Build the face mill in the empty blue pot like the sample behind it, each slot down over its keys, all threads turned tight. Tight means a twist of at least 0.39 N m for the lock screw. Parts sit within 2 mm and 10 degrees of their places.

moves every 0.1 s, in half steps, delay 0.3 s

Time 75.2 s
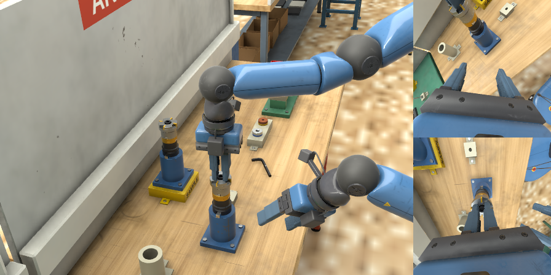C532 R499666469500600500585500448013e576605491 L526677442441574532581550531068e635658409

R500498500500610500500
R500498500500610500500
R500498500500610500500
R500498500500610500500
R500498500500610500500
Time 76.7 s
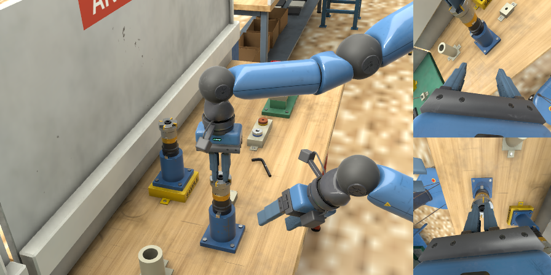C532 R499666469500600500407500536014e575605491 L526677442441574532581551531068e635658409

hold
R500498500500502500521
hold
hold
hold
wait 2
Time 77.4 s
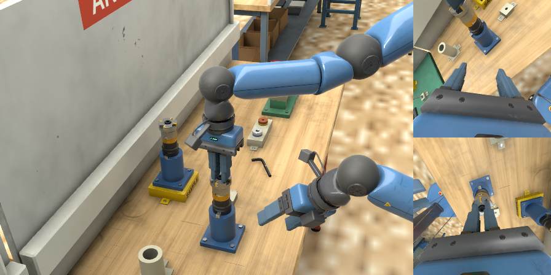C532 R499666469500600500411500545015e576605491 L526677442441574532581550531068e635658409

hold
hold
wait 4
R502488503
R505468511
R515476531500482500500
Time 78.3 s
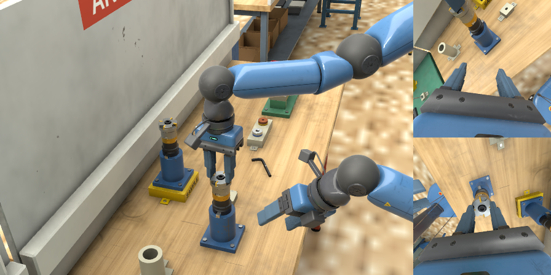C532 R499666469500600500411500546036e575605491 L526677442441574532581551531068e635658409

R526514558500452500500
R531542571500426500500
R527544569499408498500
R525538560500400500500
R525538556500396500500
